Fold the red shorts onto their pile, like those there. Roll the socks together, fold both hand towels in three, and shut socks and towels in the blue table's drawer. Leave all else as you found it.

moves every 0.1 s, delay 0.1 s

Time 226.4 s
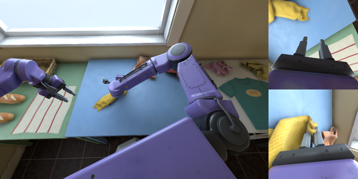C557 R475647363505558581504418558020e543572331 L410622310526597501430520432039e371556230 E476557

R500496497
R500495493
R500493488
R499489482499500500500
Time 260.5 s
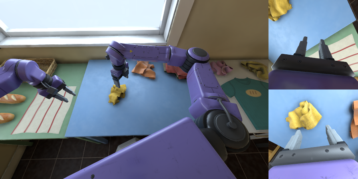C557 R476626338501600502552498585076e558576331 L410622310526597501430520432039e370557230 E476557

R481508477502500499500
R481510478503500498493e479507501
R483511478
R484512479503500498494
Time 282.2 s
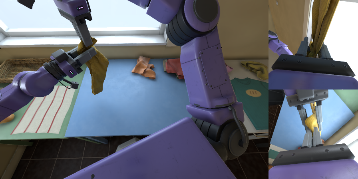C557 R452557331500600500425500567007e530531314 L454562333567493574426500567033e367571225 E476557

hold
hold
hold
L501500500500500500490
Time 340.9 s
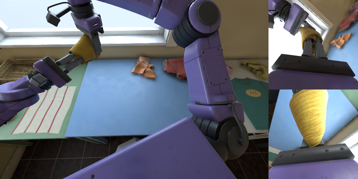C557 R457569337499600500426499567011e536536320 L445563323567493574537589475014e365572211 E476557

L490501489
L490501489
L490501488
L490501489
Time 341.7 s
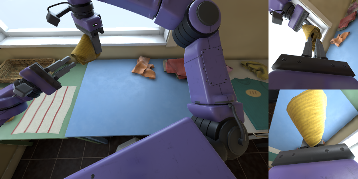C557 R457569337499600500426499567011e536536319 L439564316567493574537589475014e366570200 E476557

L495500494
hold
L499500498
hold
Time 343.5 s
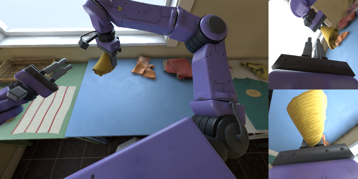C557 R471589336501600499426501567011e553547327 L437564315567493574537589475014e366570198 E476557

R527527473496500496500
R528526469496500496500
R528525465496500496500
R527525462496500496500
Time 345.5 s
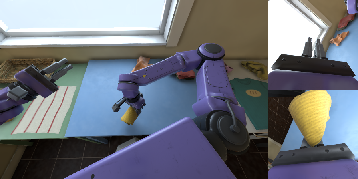C557 R500635294519597483428525564011e568572329 L437564315567493574537589475014e366570198 E476557

R494515505
R495510505
R494508505
R494508506
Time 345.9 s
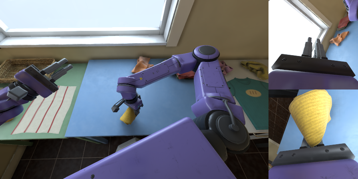C557 R498640295519597483428525564011e567573330 L437564315567493574537589475014e366570198 E476557

R492509507
R492510508
R491510508
R491511508e491509501
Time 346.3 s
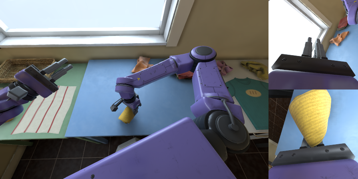C557 R496642297519597483428525564011e565574330 L437564315567493574537589475014e366570198 E476557

R490511508
R490511509
R490509509
R492508507
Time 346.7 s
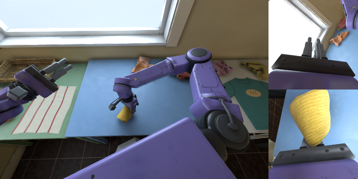C557 R493646300519597483428525564011e562577331 L437564315567493574537589475014e366570198 E476557

R493507506
R495506504
R497504503
hold
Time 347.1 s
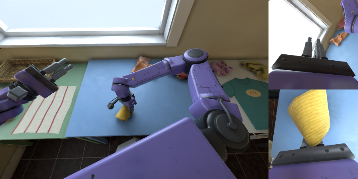C557 R490648302519597483428525564011e560578331 L437564315567493574537589475014e366570198 E476557

hold
hold
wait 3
R500500500500500500510
hold
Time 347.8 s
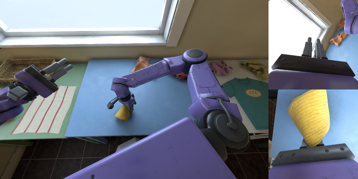C557 R490649302519597483428525564021e560578331 L437564315567493574537589475014e366570198 E476557

R500499500500500500503
hold
R500499500500500500512
hold
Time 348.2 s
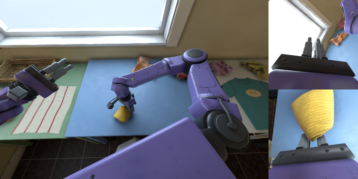C557 R490649302519597483428525564036e560578331 L437564315567493574537589475014e366570198 E476557

R500499500500500500512
hold
R500499500500500500512
hold
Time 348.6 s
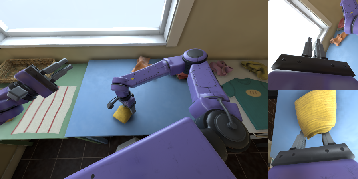C557 R490648302519597483428525564060e560578331 L437564315567493574537589475014e366570198 E476557

R501499501
R504499504
R508499509501500500503
R513499515501500501500
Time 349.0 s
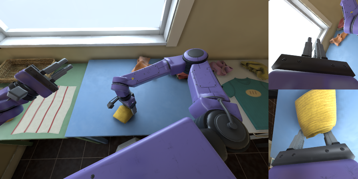C557 R491648303519597483428525564063e561577331 L437564315567493574537589475014e366570198 E476557

R518497519502500502500
R520495521502500502500
R520491521503500503500
R518485519503500504500
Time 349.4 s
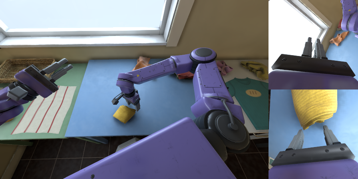C557 R497647310516598485427522565063e569575329 L437564315567493574537589475014e366570198 E476557

R516477517504500505500
R513469515505500505500
R511463512505500505500
R508461509505500505500
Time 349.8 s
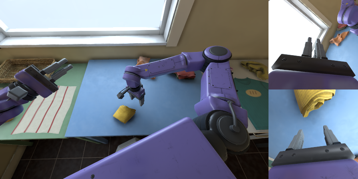C557 R501640314511599489426516566063e576572327 L437564315567493574537589475014e366570198 E476557

R505460506504500504500
R502462503504500504500
R500462501504500504500e508490494
R498463498504500504500
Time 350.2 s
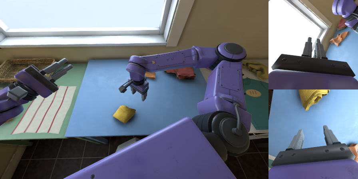C557 R502627316506600494426508566063e582566324 L437564315567493574537589475014e366570198 E476557

R497463497504500504500
R496465495503500503500
R495468494503500503500
R495473494
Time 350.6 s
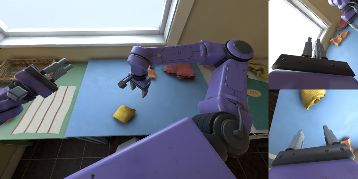C557 R501614315502600499425502566063e584562322 L437564315567493574537589475014e366570198 E476557

R495479494502500502500
R497487496
hold
hold
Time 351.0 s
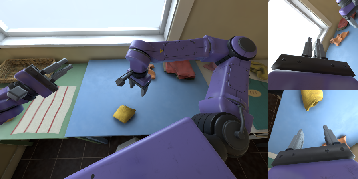C557 R500609314500600501425499566063e584560322 L437564315567493574537589475014e366570198 E476557

hold
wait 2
L501499499499500498500
L503498498497502495500
L506496497494503491500
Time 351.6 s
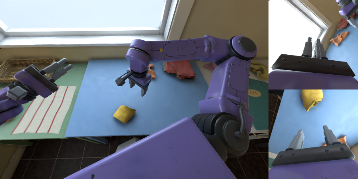C557 R500609314500600501425499566063e584559322 L438564315567493574538589474014e366570198 E476557

L508493495491506486500
L511490494489507482500
L512487492486510477500
L513484492483511472500e500496506
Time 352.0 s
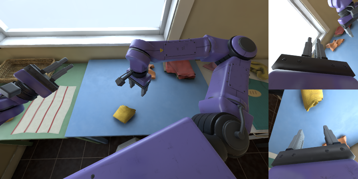C557 R500609314500600501425499567063e584559322 L441561313570488570551577462014e366569199 E476557

L512479491481513467500e500496507
L511475491479515463500e500494508
L509470491477516458500e499495506
L505466493475518454500
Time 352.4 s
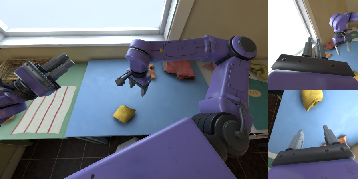C557 R500609314500600501425499567063e584559322 L444555311574478564565548441014e366568200 E476557

L499463495473518450500
L492461499472520447500
L484460503471520443500e500495510
L475462508471520439500e500492510
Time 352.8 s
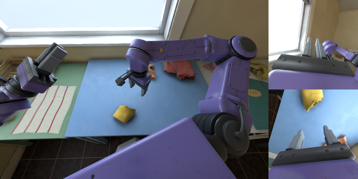C557 R500609314500600501425499567063e584559322 L443542309566453559558483421014e365567204 E476557

L466466514470520436500
L457473521470519433500
L448483526471517430500
L442496531471515428500e501493512
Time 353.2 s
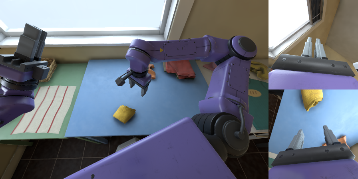C557 R500609314500600501425499566063e584559322 L431532315539435566508431428014e366565207 E476557

L437511533472511426500e501492511
L435527534473508425500e502492513
L436544532474503424500e502492514
L439561528474498424500e502490513
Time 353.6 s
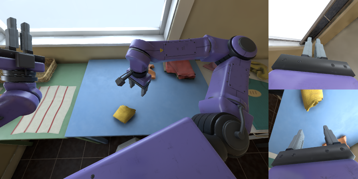C557 R500609314500600501425499567063e584559322 L414536324501441581449430450014e366563210 E476557

L445575520475493425500e502491513
L452585510475489427500e504491513
L461590499477484429500e502493511
L470590489478481432500e502493508
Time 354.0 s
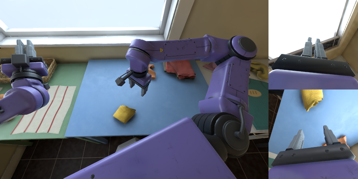C557 R500609314500600501425499567063e584559322 L395562330458488590411486457014e367560214 E476557

L480585481480478435500e502493507
L490578475482475439500e501494506
L500569469483473443500e502493506
L509561465483472446500e502495505
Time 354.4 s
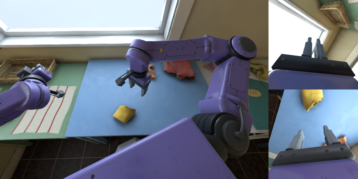C557 R500609314500600501425499566063e584559322 L390588324447540575432532434014e367558217 E476557

L517554461483471450500e502495504
L524546459483471454500e501496503
L529538458483471458500e501496503
L532530458482473463500e501497503
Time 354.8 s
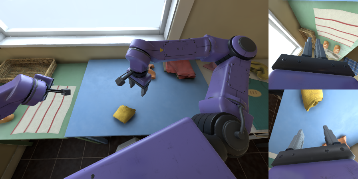C557 R500609314500600501425499567063e584559322 L396604311458577549478543413014e368557218 E476557

L534523459482474467500e501497503
L535516461482476471500e501497503
L533510464483478474500e502496503
L531506467484481478500
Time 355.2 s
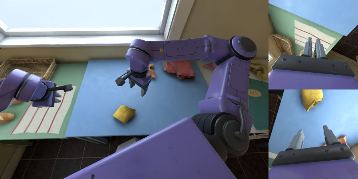C557 R500609314500600501425499567063e584559322 L405610300476593526512530405014e368556218 E476557

L528502471485483481500
L525500475487486484500
L521498480489489487500
L516498485491491491500
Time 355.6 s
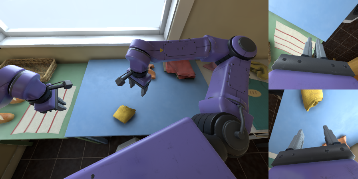C557 R500609314500600501425499566063e584559322 L415610290494600506535508407014e368556219 E476557

L511498489493494494500
L507498493496496496500
hold
hold
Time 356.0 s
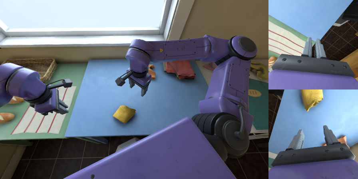C557 R500609314500600501425499567063e584559322 L418610287500600500541500409014e368556219 E476557

hold
hold
E504498
E521493
E550485
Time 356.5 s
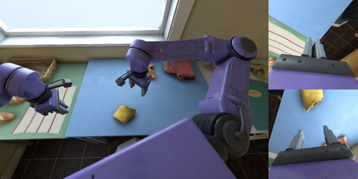C557 R502609313500600501427499568063e585560320 L419610288500600500540500408014e368556221 E477557

E584475
E616465
E640458
E655453
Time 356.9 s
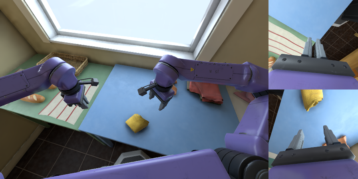C550 R534612303500600501459499591063e614562276 L448613312500600500500500400014e375559271 E500550

E658453
E649455
E629461
E600470
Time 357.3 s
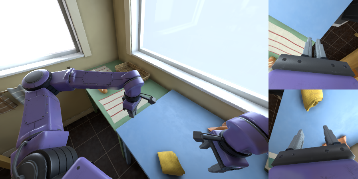C539 R571616264500600500520499598063e620567196 L507617322500600500442500419014e424563332 E536539

E564481
hold
hold
hold
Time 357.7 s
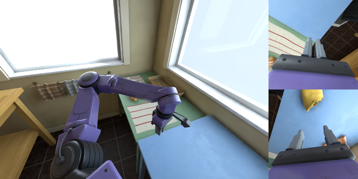C535 R578618247501600500541499591063e611568170 L528619317500600500425500433014e448565344 E549536

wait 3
E499500
E486505
E460516
E425529
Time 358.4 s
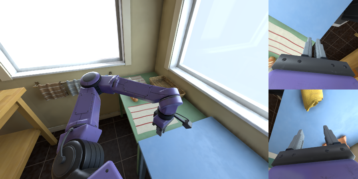C536 R578617248501600500539499592063e612568172 L526618318500600500427500432014e446565344 E547536

E393542
E372550
E366552
E378547
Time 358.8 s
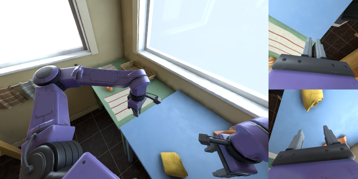C544 R565614276500600501506499600063e623565215 L493615324500600500454500411014e409561320 E528544

E405537
E441523
hold
hold
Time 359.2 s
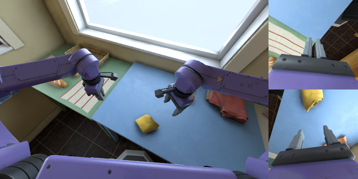C554 R536610303500600501461499592063e615561275 L450611314500600500498500400014e376557274 E501554

hold
hold
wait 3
B500500496
B500500489
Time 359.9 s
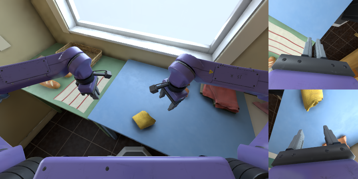C554 R534610304500600501459499591063e614561277 L448611313500600500501500400014e375557271 E500554

B500500480
L501500500 B500500472
B500500464
R501500499 B500500457
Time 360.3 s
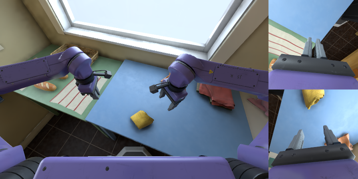C554 R534610304500600501459500591063e614561278 L448611313500600500501500400014e375557271 E500554

L501500500 B501500451
B501500444
R501500500 B501500438
L501500501 B500500432
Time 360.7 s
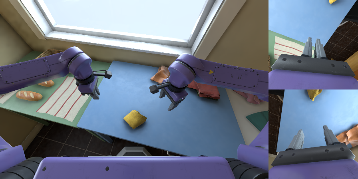C554 R534610304500600501459500591063e615561275 L448611313500600500501500400014e377557274 E500554

B500500428
B500500423
L501500499500501500500 B501500419
B501500416
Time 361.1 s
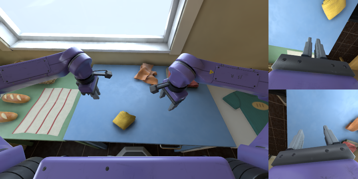C554 R534610304500600501459499591063e616561274 L448611313500600500501500400014e377557275 E500554

B501500413
B501500411
B501500410
B501500410
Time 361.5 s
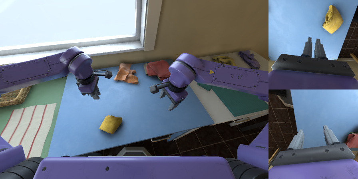C554 R534610304500600501459499591063e616561273 L449611313500600500500500400014e377557275 E500554

B501500410
B501500411
B501501413
B501501416
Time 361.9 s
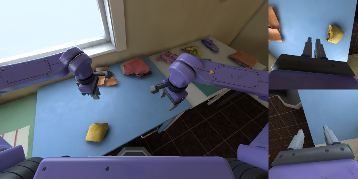C554 R534610304500600501459500591063e616561274 L449611313500600500500500400014e377557275 E500554

B501501419
B500501422
B500501427
B501501433
